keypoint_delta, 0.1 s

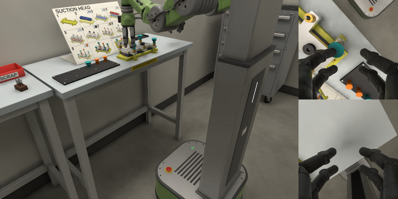R 155 302 1372, 0 100 0, 98 0 18, 40, tips 19 -28 147, 18 28 147, -18 28 146, -18 -28 147. L -107 298 1079, 0 100 2, 2 2 -100, 41, tips 18 28 147, 18 -29 146, -18 -28 146, -18 28 146. Base. Camera 1258, -1 51 86, 100 2 0

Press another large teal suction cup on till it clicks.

R500500500495501500504500501t500499500i500501500m500500500r500500500 L500512500501500502501502493t500500500i500501501m500500500r500500500
